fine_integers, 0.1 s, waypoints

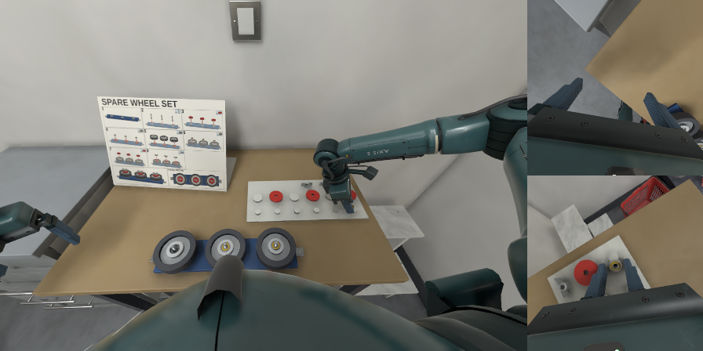R 387 -336 28, -24 -47 -85, -89 45 0, 31. L 337 430 105, -1 0 -100, 39 -92 0, 109. Base. Head -10 45. Camera 110 -14 483, 70 -12 -70, -17 -99 0
38747,-33623,2800,13860,-22409,3961,3061,33655,43045,10500,-30765,-6281,141,10947,0,0,0,-1716,7807

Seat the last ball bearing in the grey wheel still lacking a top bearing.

38699,-33769,2826,13871,-22405,3967,3061,33669,42996,10489,-30783,-6151,-8,10947,-57,11,-3,-1657,7801
